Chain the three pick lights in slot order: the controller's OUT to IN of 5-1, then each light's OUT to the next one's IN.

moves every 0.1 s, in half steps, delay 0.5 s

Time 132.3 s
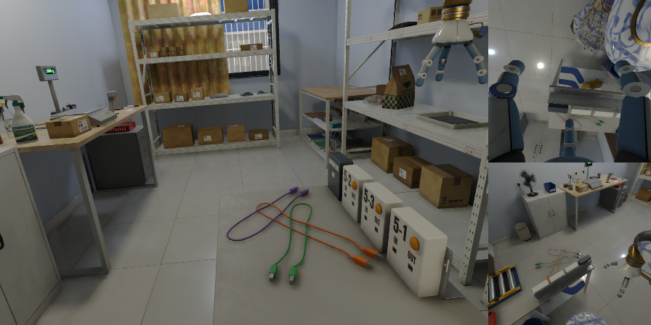C519 R640524463500600500467500406142t500418647i571541647m429541647e697450407

hold
E493500
E475502
E448504
E418506
E389508
E365509
E346511
E334512
E329512
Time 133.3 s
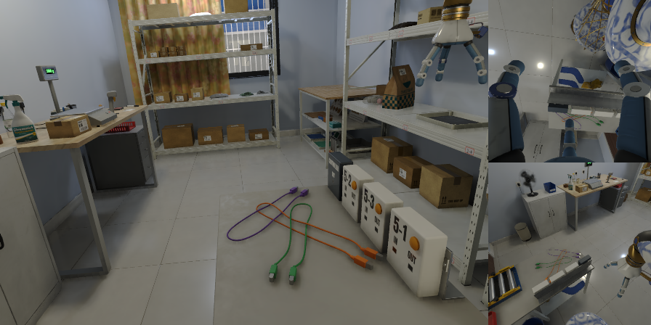C519 R640524463500600500467500406142t500418647i571541647m429541647e697450407

E333512
E344511
E362510
E385508
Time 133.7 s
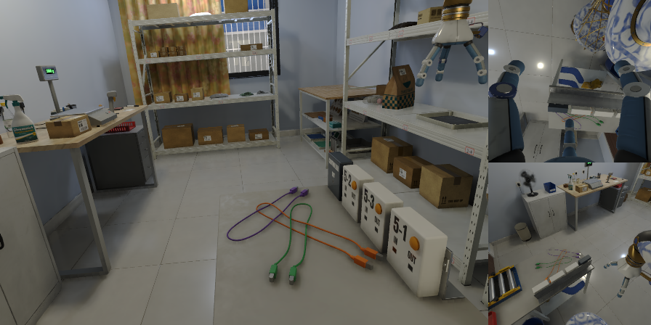C519 R640524463500600500467500406142t500418647i571541647m429541647e697450407

E414506
E447503
hold
hold
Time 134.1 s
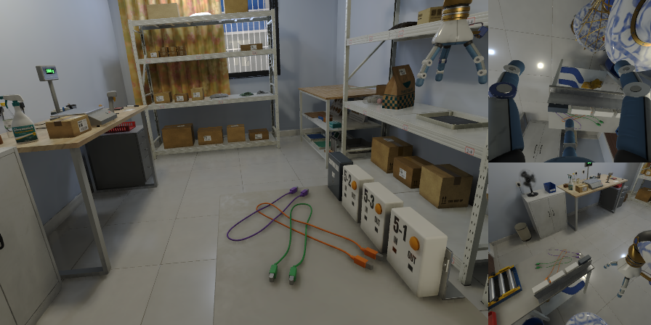C519 R640524463500600500467500406142t500418647i571541647m429541647e697450407

hold
hold
hold
hold
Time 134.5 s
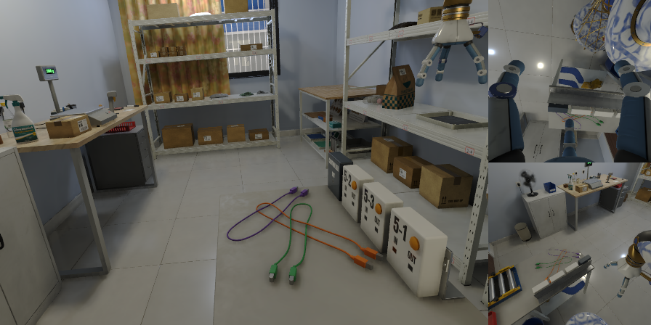C519 R640524463500600500467500406142t500418647i571541647m429541647e697450407

hold
B501497501
B503491503
B506484506
B509476508
B511469511
B513462513
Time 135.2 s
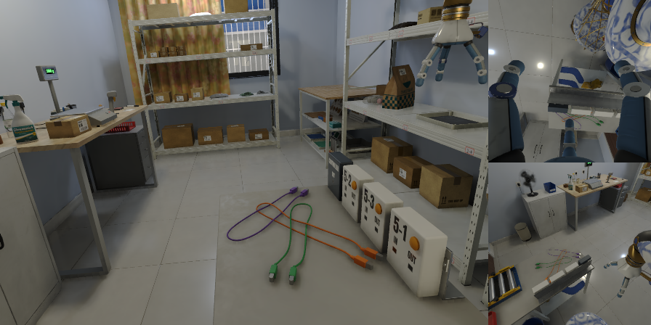C519 R640524463500600500467500406142t500418647i571541647m429541647e697450408

B516456516
B518450517
B521444520
B522440521
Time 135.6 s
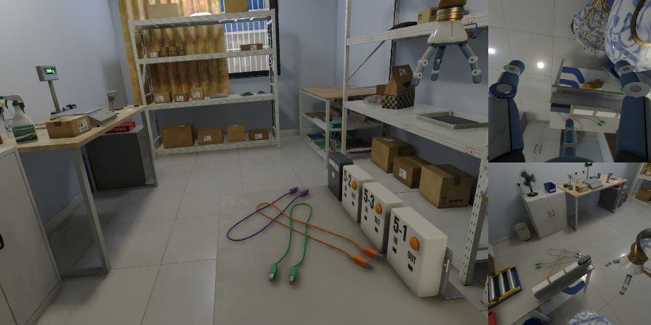C519 R638524470500600500468500405142t500418647i571541647m429541647e697450417

B523438522
B524435523
B525433524
B526431524
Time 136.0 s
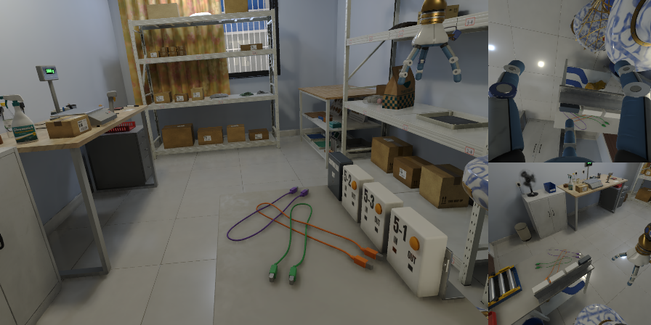C519 R635524488500600500473500404142t500418647i571541647m429541647e696450439

B526431524
B525431524
B525433524
B524434523
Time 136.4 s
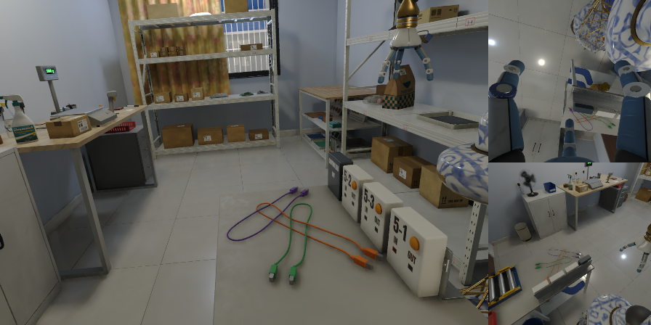C519 R629524512500600500479500402142t500418647i571541647m429541647e692450468

B523437522
B522441520
B520446519
B518452517
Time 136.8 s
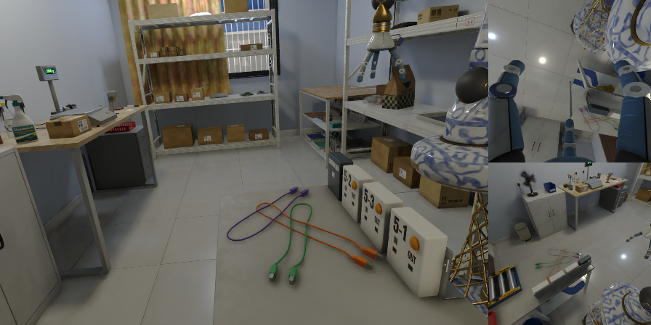C519 R620524538500600500486500401142t500418647i571541647m429541647e687450498

B515457515
B513463513
B511470511
B509477508
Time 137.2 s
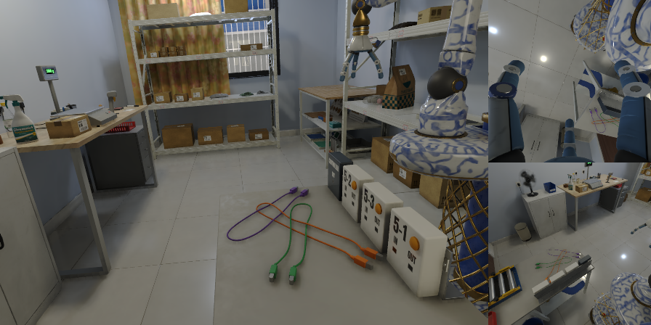C519 R611524560500600500492500400142t500418647i571541647m429541647e680450524

B505485505
B502493503
B501497502
B502496504
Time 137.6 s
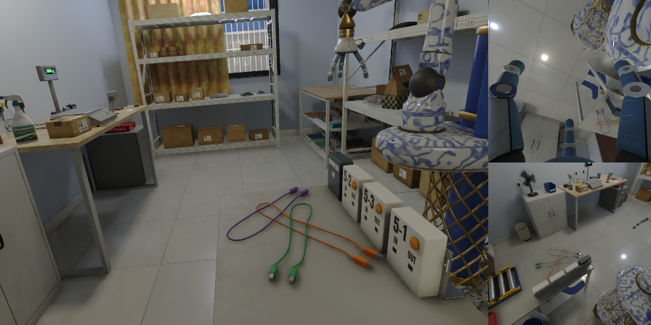C519 R604524575500600500497500400142t500418647i571541647m429541647e675450540

B503492508
B504487513
B506483517
B508479521
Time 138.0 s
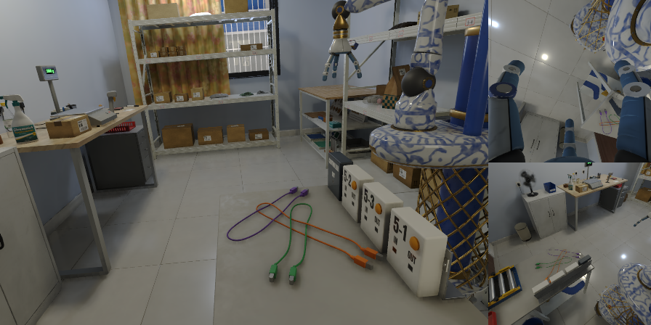C519 R601524579500600500498500400142t500418647i571541647m429541647e674450544

B509476524
B510472528
B512468532
B514464536
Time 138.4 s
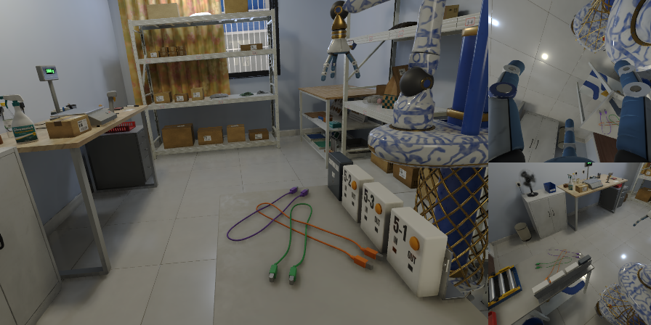C519 R599524581500600500501500400142t500418647i571541647m429541647e672450549

B515461540
B516458543
B518454547
B519451549
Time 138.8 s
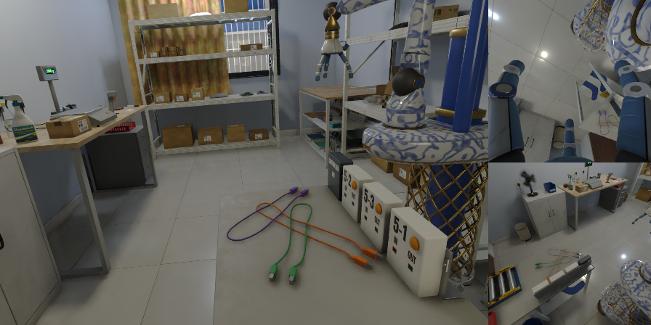C519 R592524586500600500508500400142t500418647i571541647m429541647e666450560

B520448552
B522446555
B523443559
B524440561
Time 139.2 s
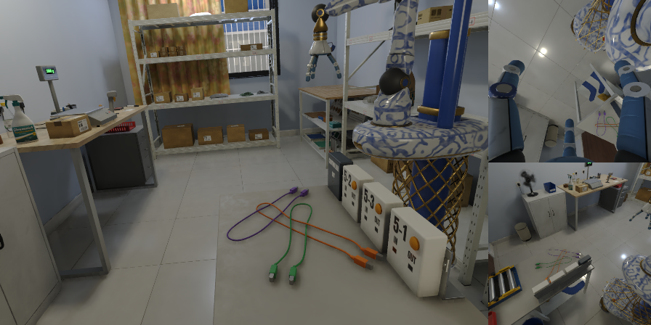C519 R578524593500600500522500402142t500418647i571541647m429541647e657450577

B525438563
B526437565
B527435567
B528433568
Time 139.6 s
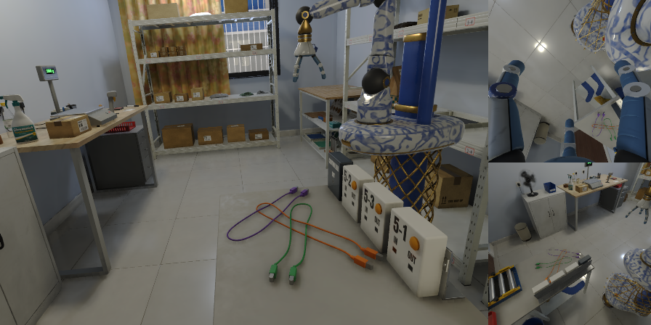C519 R564524599500600500535500406142t500418647i571541647m429541647e641450596

B528432569
B530429573
B530429574
B530429574
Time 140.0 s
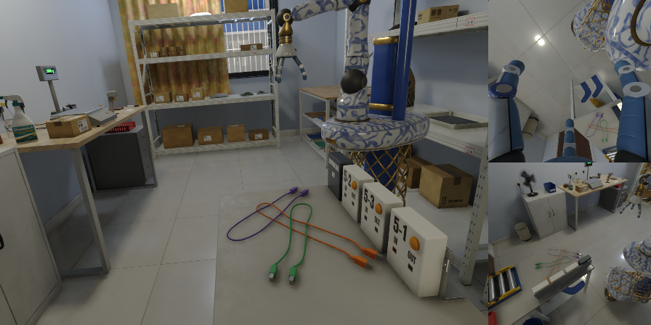C519 R543524603500600500552500415142t500418647i571541647m429541647e619450614

B530427574
B531426575
B531427575
B531428575
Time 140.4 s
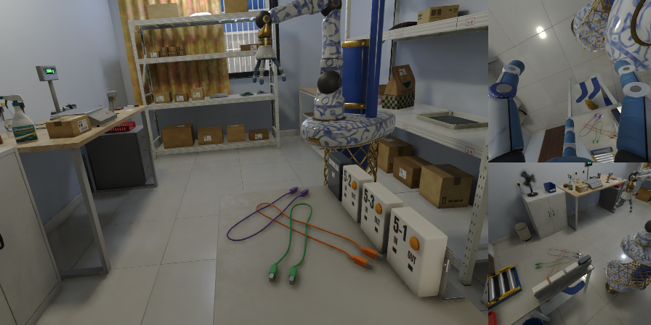C519 R520524603500600500569500427142t500418647i571541647m429541647e592450630

B530429573
B530428574
B529430572
B529430572
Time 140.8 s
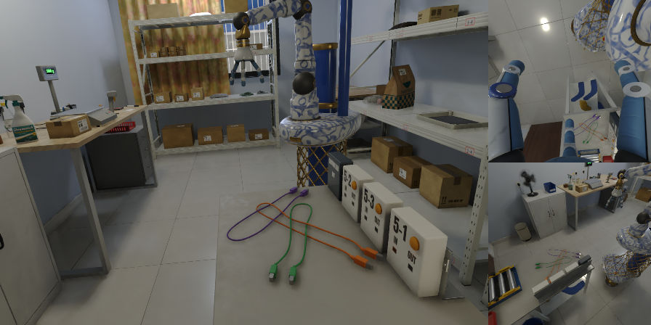C519 R495524597500600500583500444142t500418647i571541647m429541647e560450639

B528431570
B528432569
B527434567
B526436565
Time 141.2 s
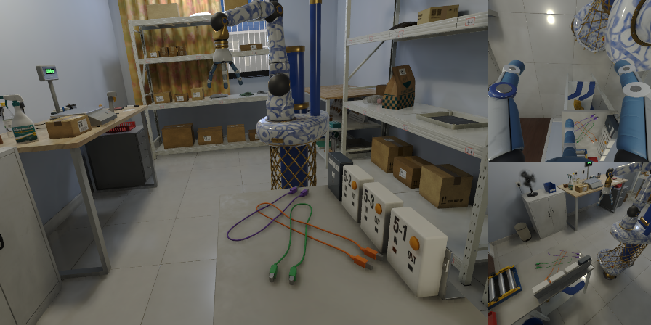C519 R473524587500600500593500463142t500418647i571541647m429541647e528450642

B525439563
B525441561
B523443558
B522445555
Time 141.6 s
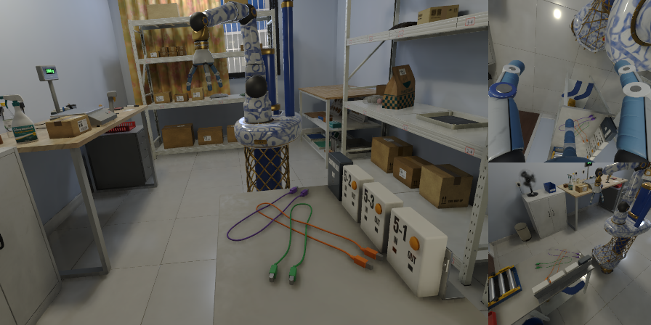C519 R455524573500600500598500482142t500418647i571541647m429541647e497450638

B520449552
B519452549
B518454547
B516458543
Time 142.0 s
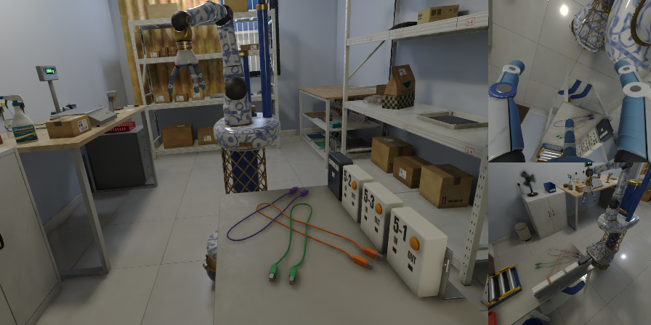C519 R440524555500600500600500503142t500418647i571541647m429541647e472450629

B515461539
B513465535
B512468532
B510472529
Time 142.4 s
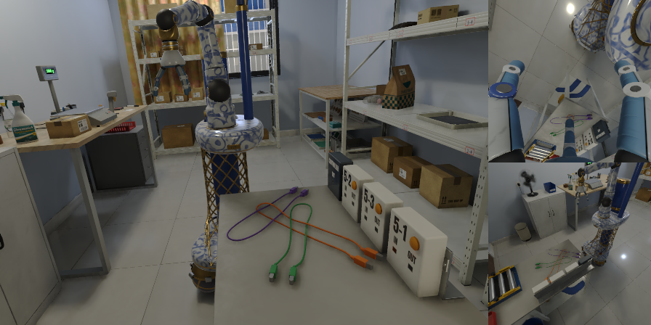C519 R432524543500600500599500516142t500418647i571541647m429541647e452450619

B509476525
B507480520
B506484516
B504488512
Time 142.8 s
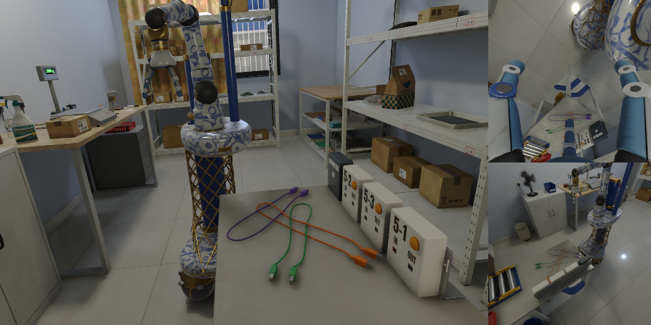C519 R427524531500600500596500527142t500418647i571541647m429541647e439450610

B503492508
B501496504
hold
hold
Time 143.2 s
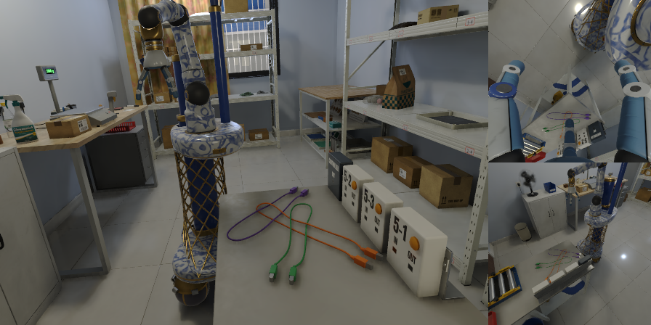C519 R424524524500600500594500534142t500418647i571541647m429541647e431450604

hold
hold
E502500
E516499
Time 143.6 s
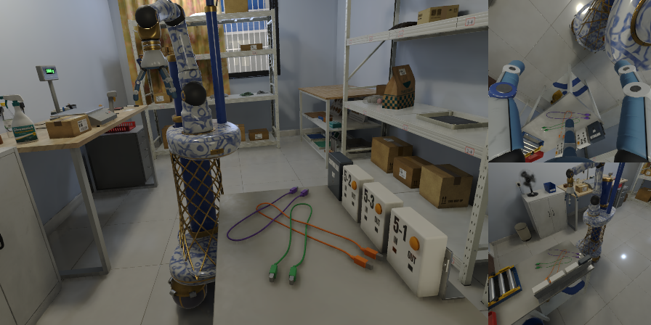C519 R424524522500600501594500535142t500418647i571541647m429541647e430450602

E540498
E571496
E601494
E628492
E649491
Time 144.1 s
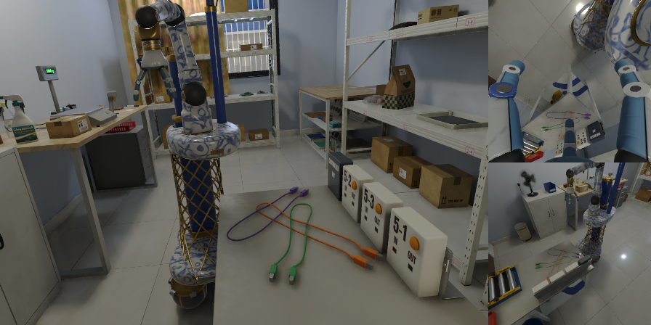C519 R424524522500600500594500535142t500418647i571541647m429541647e430450602

E664490
E671490
E670490
E661491
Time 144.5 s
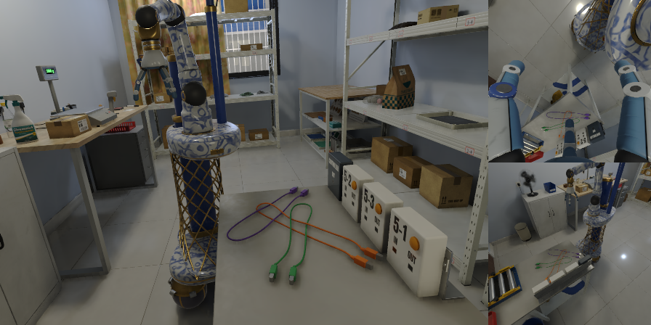C519 R424524522500600500594500535142t500418647i571541647m429541647e430450602

E644492
E622493
E593494
E560496
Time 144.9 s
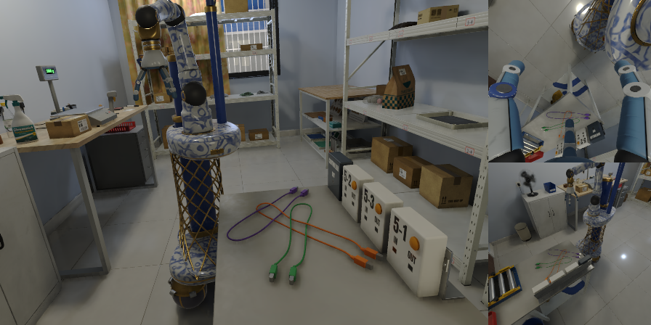C519 R424524522500600500594500535142t500418647i571541647m429541647e430450602

hold
hold
hold
hold
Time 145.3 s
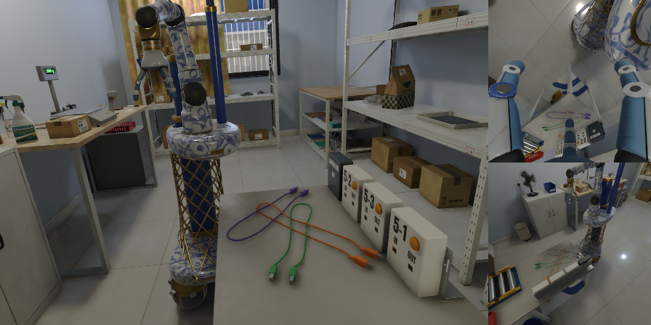C519 R424524522500600500594500535142t500418647i571541647m429541647e430450602

hold
hold
hold
B500499501
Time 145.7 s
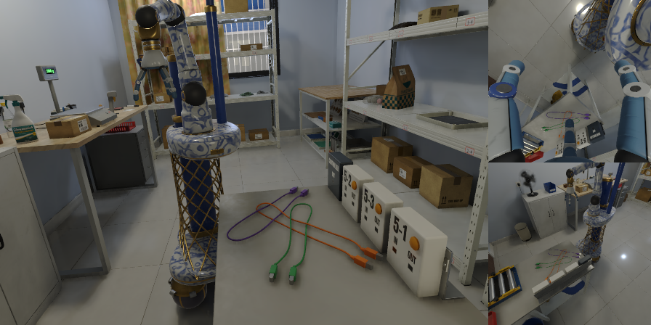C519 R424524522500600500594500535142t500418647i571541647m429541647e430450602

B502495504
B504490509
B506484515
B508479519
B511474523
B513469527
B515464532
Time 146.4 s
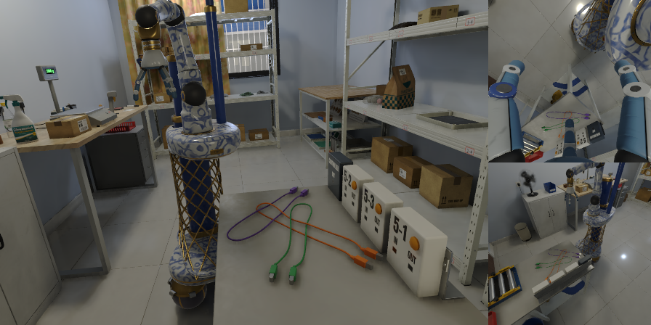C519 R423524521500600500593500536142t500418647i571541647m429541647e428450601

B516460536
B518456540
B520452544
B522448547
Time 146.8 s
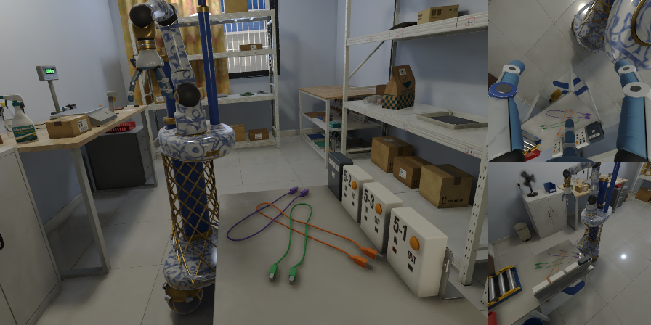C519 R420524511500600500590500543142t500418647i571541647m429541647e420450592

B524445549
B525441553
B527438556
B528436558
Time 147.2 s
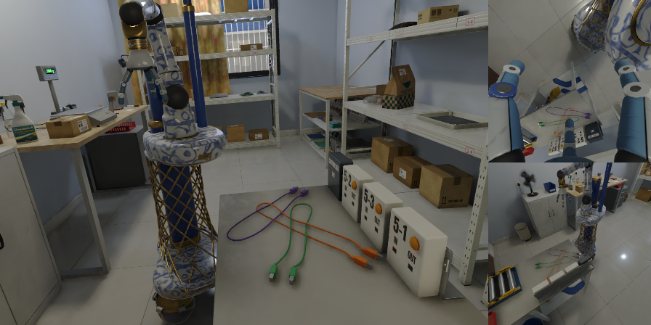C519 R418524498500600500585500552142t500418647i571541647m429541647e408450577

B529435559
B529434561
B530432562
B531431563
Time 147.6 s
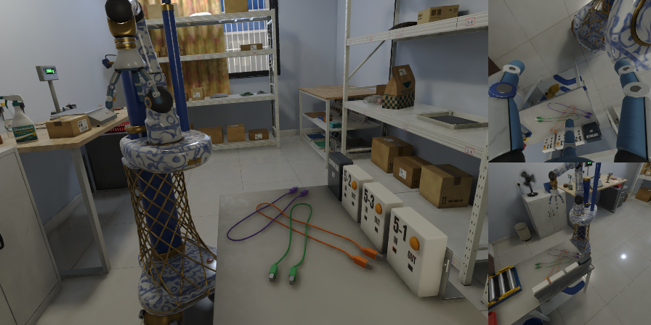C519 R416524477500600500576500565142t500418647i571541647m429541647e394450554

B531430563
B531430564
B531429564
B531431563
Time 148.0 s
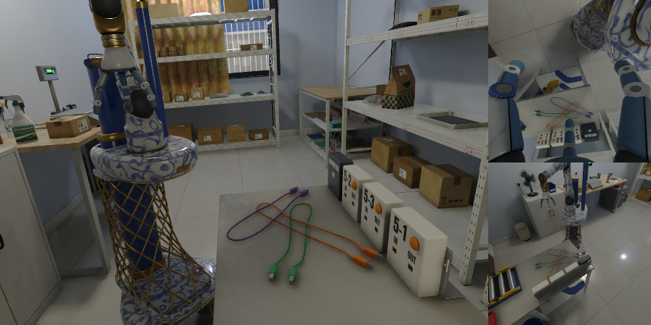C519 R418524454500600500563500577142t500418647i571541647m429541647e383450526

B531431563
B529433561
B529433561
B528435559
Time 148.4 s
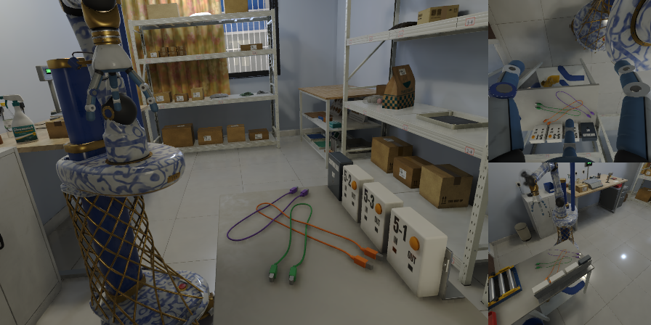C519 R425524430500600500548500588142t500418647i571541647m429541647e377450494

B527439555
B525442553
B524445550
B522448547
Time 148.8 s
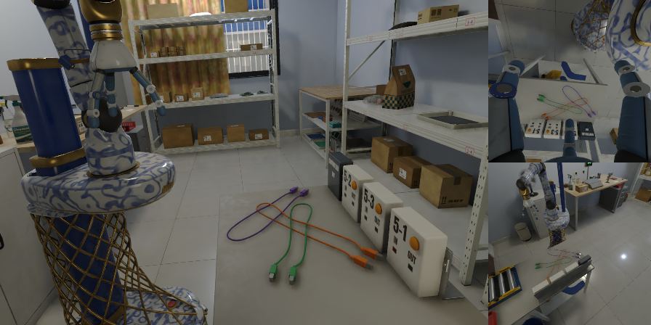C519 R435524408500600500531500595142t500418647i571541647m429541647e377450463

B520451544
B518456540
B517460536
B515464532
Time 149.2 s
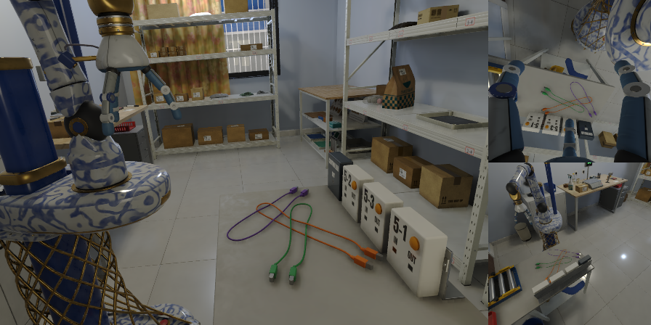C519 R448524391500600500516500599142t500418647i571541647m429541647e382450436

B513469528
B510474523
B508479519
B506484515
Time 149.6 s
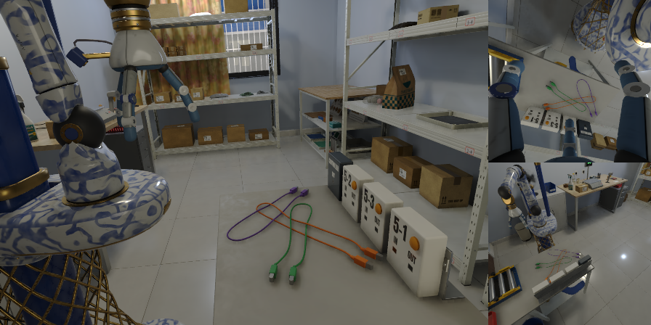C519 R460524379500600500503500600142t500418647i571541647m429541647e388450416

B504489510
B502494505
hold
hold
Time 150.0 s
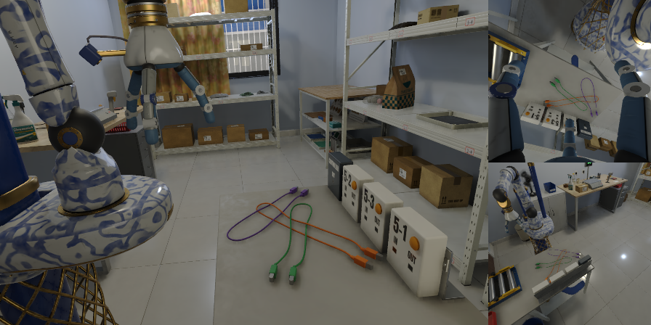C519 R467524373500600500497500600142t500418647i571541647m429541647e393450404

hold
hold
R502498500
R506492503497496492500t500506500i495497500m505497500
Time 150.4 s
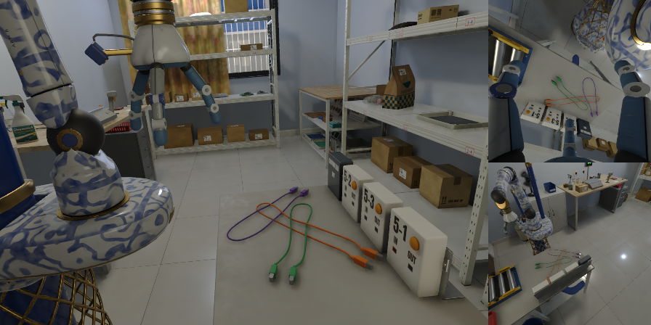C519 R468524372500600500495500600142t500418647i571541647m429541647e394450401

R515488505493492487500t500512500i490494500m510494500
R525496508486484483500t500511500i490494500m510494500
R537510510482478484500t500509499i491495499m509495499
R545522512479474486500t500506500i491495500m509495500
R547528511477474490500t500505500i490495500m510495500
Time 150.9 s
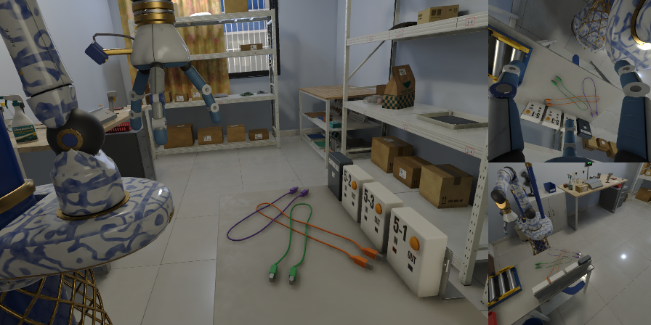C519 R469523372501600500494501600142t500420647i569540647m431540647e393450401

R548534513475472492500t500506500i490494500m510494500
R548538513475472492500t500507500i490494500m510494500
R548540513475472492500t500508500i490494500m510494500
R548540513475472494500t500508500i490494500m510494500
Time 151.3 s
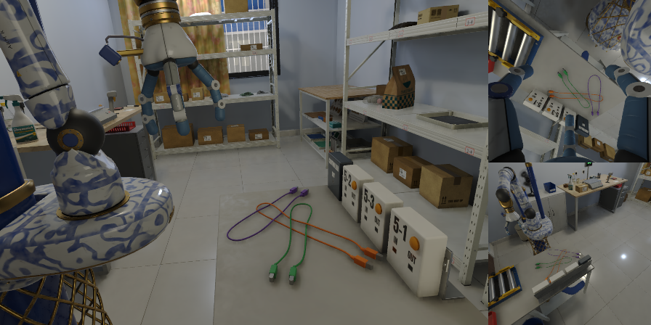C519 R476525374513598489481514597115t500433647i556533647m444533647e390450401

R548542513476470496500t500508500i490494500m510494500
R547544511476470498500t500508500i490494500m510494500
R549546511474470499500t500508500i489494500m511494500
R547546511474472499500t500511500i489494500m511494500
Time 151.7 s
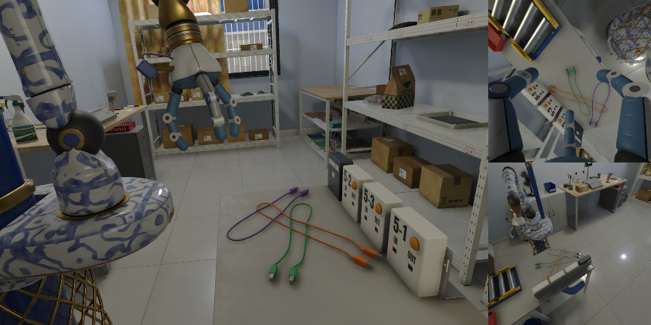C519 R487532376522594475463532587092t500441647i544526647m456526647e396449403

R547548511474470501500t500512500i489494500m511494500
R547548511476470502500t500512500i489494500m511494500
R547548511476470502500t500512500i495497500m505497500
R545548510476470502500t500513500i495497500m505497500
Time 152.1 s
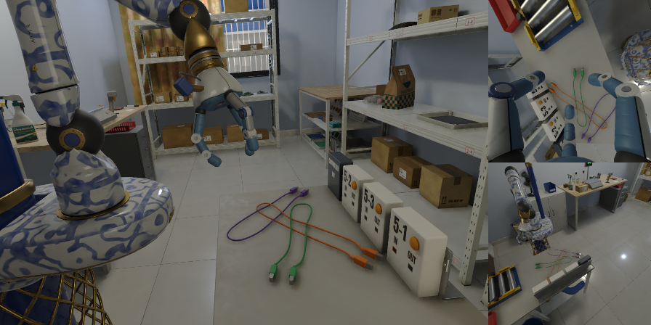C519 R497541378529589464446546571066t500451647i533519647m467519647e407449407

R545550512476470504500t500513500
R545550510478470504500t500503499i493496498m507496498
R545550510478470506500t500512494i481489490m519489490
R543548508476470506500t500502499i498499499m502499499
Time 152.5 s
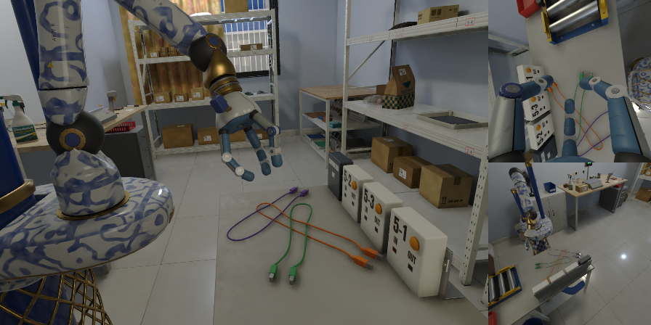C519 R507551380536582456433556548038t500466647i521512647m479512647e420450412

R543548508479470508500t500510497i492495496m508495496
R543550508479468508500t500495503i510505505m490505505
R543550506481468510500t500497502i504502502m496502502
R541548508481468510500t500497502i508505503m492505503
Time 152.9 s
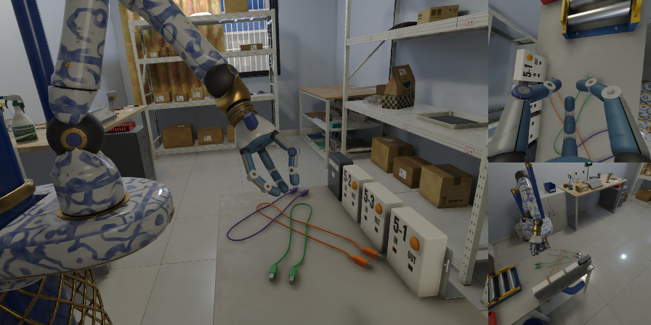C519 R517562383544576452422559523018t500478645i512507644m488507644e435454419

R539546508483468512500t500500501
R539548506485468513500i503502501m497502501
R537546504487468515500
R535544505490468517500
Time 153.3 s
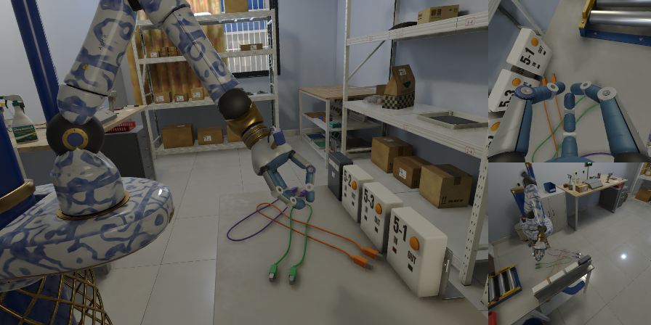C519 R526572384550571451417555495017t500480646i513507645m487507645e448462427

R531542505492468519500
R528540503494468519500
R522536502498470520500
R518532500502472522500
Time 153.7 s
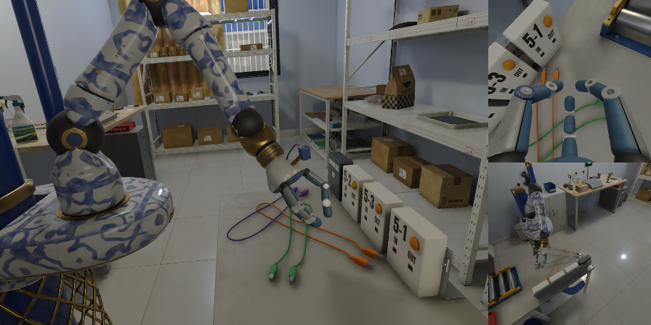C519 R535582386553571455416544470024t500480647i517510646m483510646e459470429

R514524501504476520500
R510520499506480518500
R506514499507484513500
R504510500507488511500
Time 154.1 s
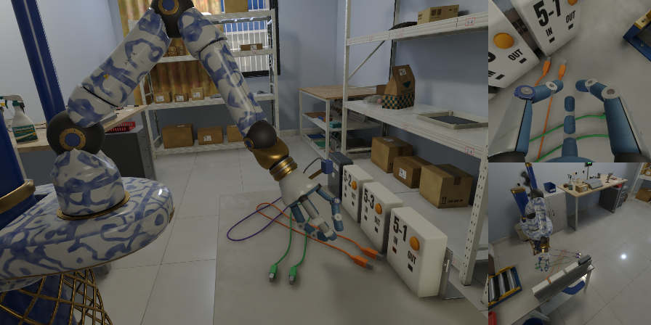C519 R541592387552577463419530449024t500480647i517510646m483510646e466476427

R502504498
hold
hold
hold
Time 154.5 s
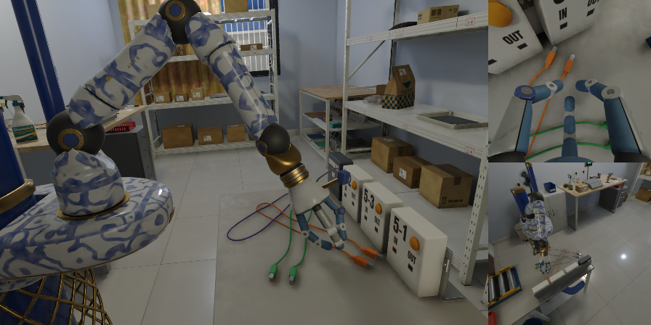C519 R543597388546585473424522438024t500480647i517510646m483510646e469479424

hold
R513494485500502502500
R525492471
R531504465500504500500
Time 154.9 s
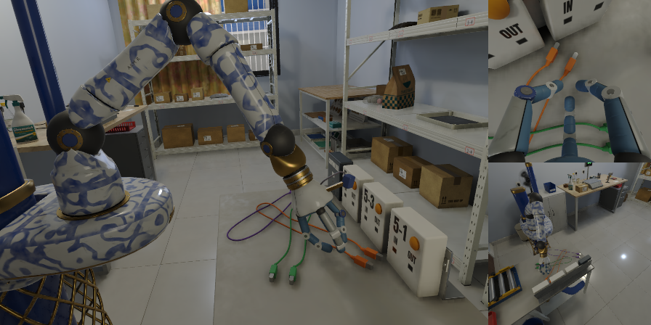C519 R543597387545586476425521437024t500480647i517510646m483510646e469479423

R529520465
R518524478500504500500
R507522491
R500518500
R500516500
